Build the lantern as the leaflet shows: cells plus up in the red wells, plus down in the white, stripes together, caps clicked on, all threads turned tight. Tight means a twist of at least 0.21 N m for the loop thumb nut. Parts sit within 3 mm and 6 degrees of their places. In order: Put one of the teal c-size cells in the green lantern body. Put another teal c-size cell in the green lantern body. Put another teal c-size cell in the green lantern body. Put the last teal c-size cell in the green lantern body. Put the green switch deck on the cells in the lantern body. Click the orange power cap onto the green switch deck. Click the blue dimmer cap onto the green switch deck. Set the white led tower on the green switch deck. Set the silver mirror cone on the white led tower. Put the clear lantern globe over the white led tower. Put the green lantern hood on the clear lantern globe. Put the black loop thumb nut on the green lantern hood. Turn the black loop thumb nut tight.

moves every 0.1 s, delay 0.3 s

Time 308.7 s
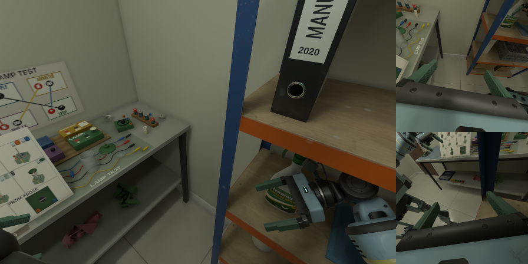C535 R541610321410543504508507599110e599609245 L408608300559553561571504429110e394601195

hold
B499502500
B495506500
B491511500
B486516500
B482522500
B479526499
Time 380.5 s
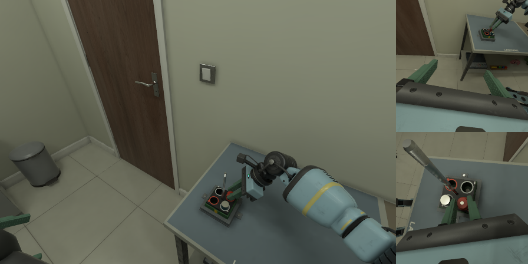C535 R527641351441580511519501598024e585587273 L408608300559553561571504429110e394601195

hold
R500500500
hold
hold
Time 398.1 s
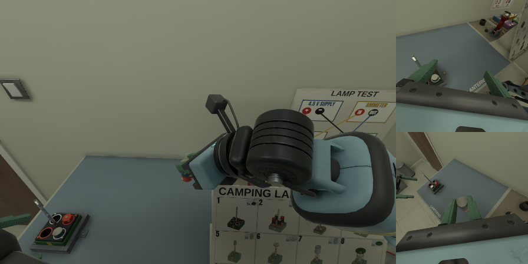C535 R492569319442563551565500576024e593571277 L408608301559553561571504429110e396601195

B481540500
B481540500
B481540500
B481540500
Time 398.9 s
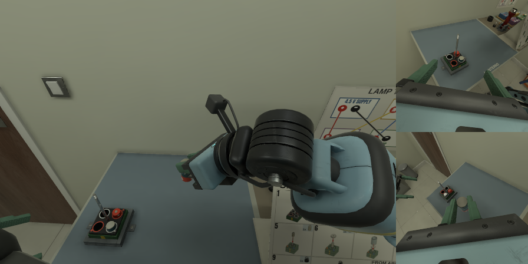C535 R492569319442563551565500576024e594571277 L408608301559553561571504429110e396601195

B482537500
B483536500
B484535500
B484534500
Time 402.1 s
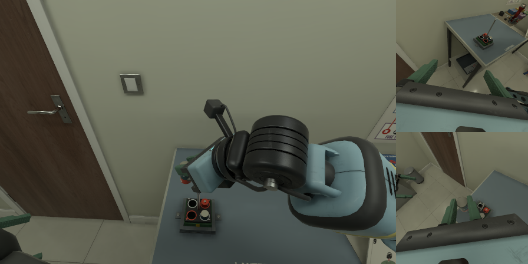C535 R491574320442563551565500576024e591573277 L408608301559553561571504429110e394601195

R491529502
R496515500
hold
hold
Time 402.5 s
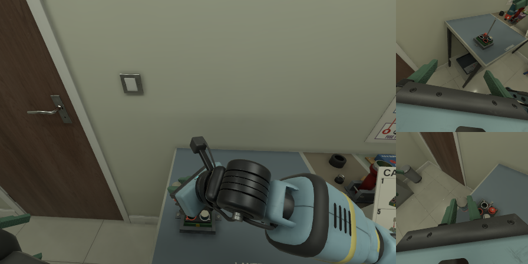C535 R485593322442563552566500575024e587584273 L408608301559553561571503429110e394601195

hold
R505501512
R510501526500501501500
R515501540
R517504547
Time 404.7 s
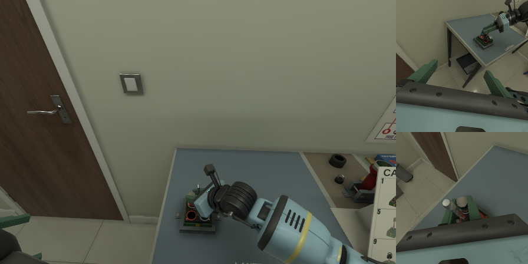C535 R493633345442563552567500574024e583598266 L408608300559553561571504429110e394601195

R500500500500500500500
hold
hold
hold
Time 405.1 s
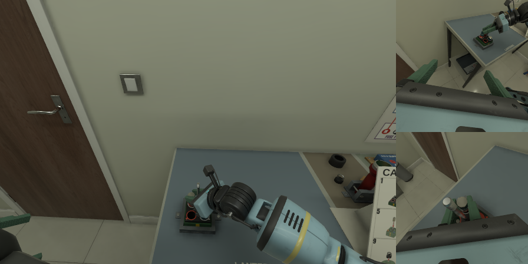C535 R492633346442562552567500575024e583598266 L408608301559553561571504429110e394601195

hold
hold
R500501500
R500502500
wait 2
R501503501
hold
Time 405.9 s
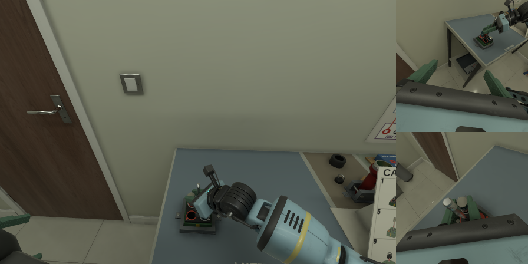C535 R492633345442562552567500575024e583598266 L408608301559553561571504429110e394601195

R501504501499501499500
R501507501
R501509501
R500500501500500500500
R501500501499500499500
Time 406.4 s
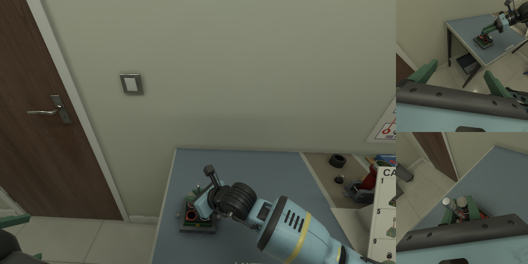C535 R493633346442562552567500574024e583598266 L408608301559553561571504429110e394601195

hold
hold
hold
hold
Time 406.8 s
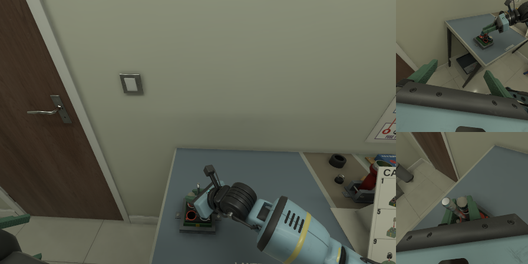C535 R493633345442563552567501574024e583598266 L408608300559553561571503429110e394601195

R500502500500500499500
R500503500
hold
hold
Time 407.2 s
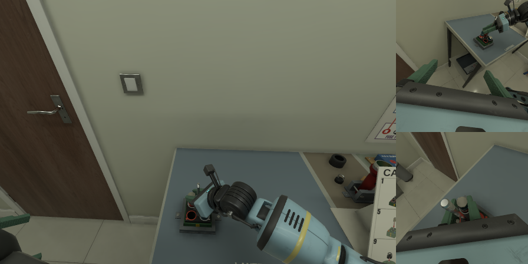C535 R493633346442563552567500574024e583598266 L408608300559553561571504429110e394601195

R501503500
R502503500
R502505500500500499500
R502507500
R502509500
R500500501500500500500
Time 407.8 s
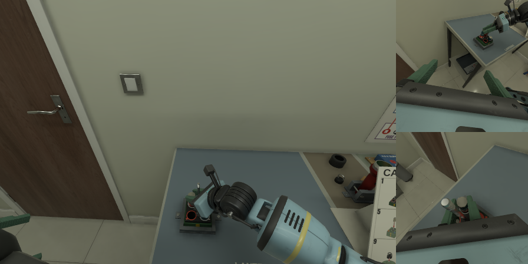C535 R493633346442562552567500574024e583598266 L408608300559553561571504429110e394601195

R501500501499500499500
hold
R500500500
hold
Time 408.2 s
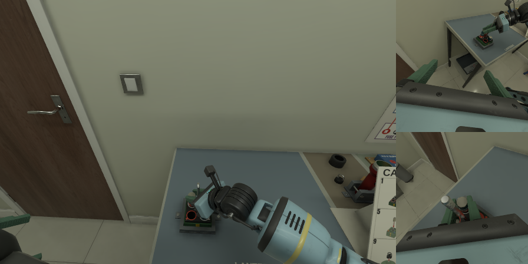C535 R493633346442562553567500574024e583598265 L408608300559553561571503429110e394601195

hold
R501501500500500499500
R501502500
R500502500
hold
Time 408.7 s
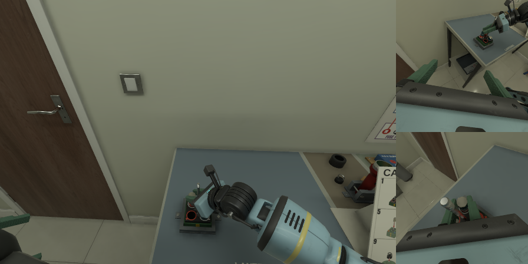C535 R493633346442563552567499574024e583598266 L408608300559553561571504429110e394601195

hold
hold
R501510500
R501520500499500501500
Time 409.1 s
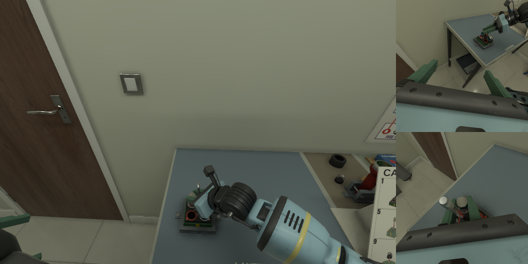C535 R493634346443563552567499574024e583598266 L408608300559553561571504429110e394601195

R500520499
R500513500500500500510
R500507500500500499508
hold
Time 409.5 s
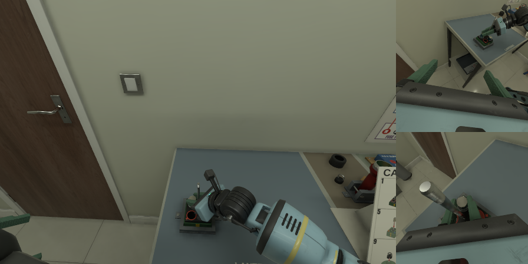C535 R493640346442563552567500574024e582600265 L408608300559553561571504429110e394601195

R500501499
hold
hold
hold
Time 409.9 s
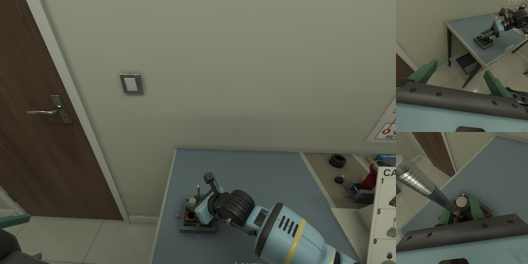C535 R493642346443564552567500574032e581601264 L408608300559553561571504429110e394601195

R504490497
R510480492
R524479481500501500500
R537485469499502501500
R548490469498507500500e545501469
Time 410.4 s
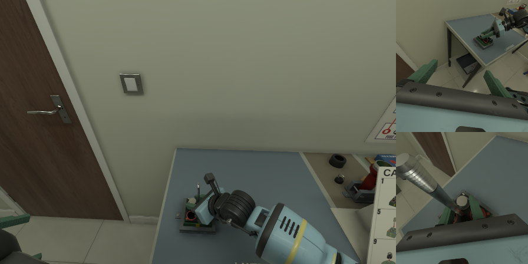C535 R494641345443564552567500574032e583601264 L408608300559553561571503429110e394601195

R554492475497512500500e541500467
R557494480496517500500e536501465
R559496482495519500500e532500465
R561496483495520500500e529497465
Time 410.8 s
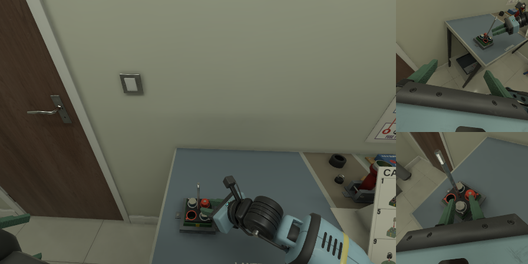C535 R509633334445564554571501571032e599601255 L408608301559553561571504429110e394601195

R562496483495521500500e528495465
R561495483495521500500e526492466
R561496483495520500500e525489467
R562495483496520500500e523485468
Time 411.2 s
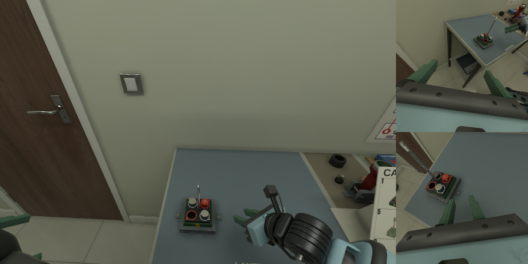C535 R535631326461568562587505549032e613600239 L408608301559553561571504429110e394601195

R562496482495521500500e522484469
R561495481495521500500e520481470
R561496481495520500500
R561495482495520499500
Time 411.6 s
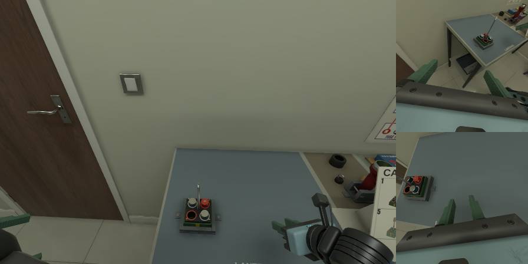C535 R562629318481572566598508520032e624595225 L408608300559553561571503429110e394601195

R561496481495520500500
R560495481496520500500
R561495480495520500500
R560495480495520499500e510474482
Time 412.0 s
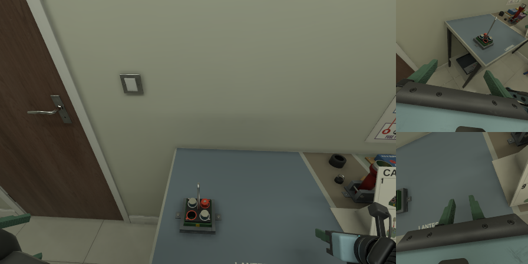C535 R589627310501578563599508488032e633586212 L408608301559553561571504429110e394601195

R560495480495520499500e509474483
R560495479495520500500
R560494479495520500500
R557495480495520500500
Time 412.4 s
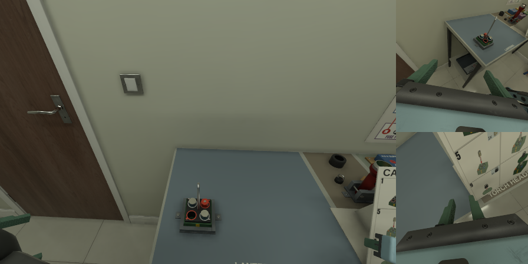C535 R616625302519582554591506459032e638575202 L408608301559553561571504429110e394601195

R553495481496518500500
R541496485497514499500
R527498490498509499500
R513499496499505500500
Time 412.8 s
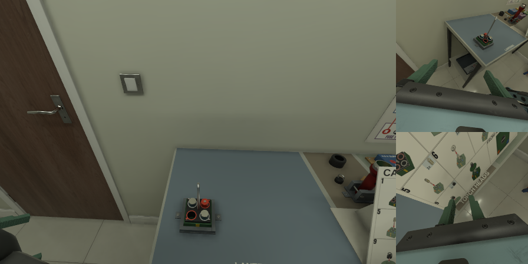C535 R642623293533585540574502433032e640567196 L408608300559553561571504429110e394601195

hold
hold
hold
hold
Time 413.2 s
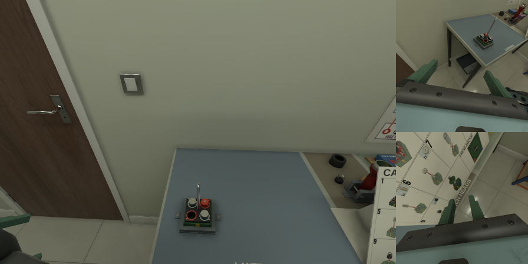C535 R655622288539587531563500422032e640564194 L408608300559553561571504429110e394601195

hold
B501498500
B502496500
B502493500
B503491500
B504489500
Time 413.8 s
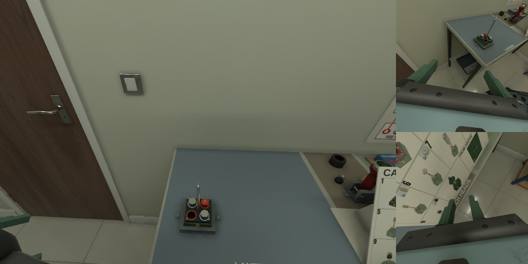C535 R655621288539586531563500422032e640565194 L408608300559553561571503429110e394601195

B505487500
R500500500 B506485500
B507484500
B507482500
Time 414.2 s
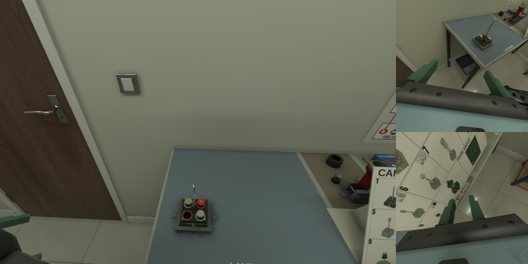C535 R655621288539586531563500422032e640565195 L408608300559553561571504429110e394601195

B507479500
B508477501
B510476501
B510474500
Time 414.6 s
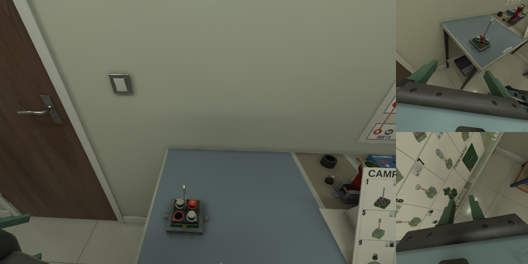C535 R655621288539587531563500422032e640564194 L408608300559553561571503429110e394601195

B510472500
B511471500
B512470500
B512468500
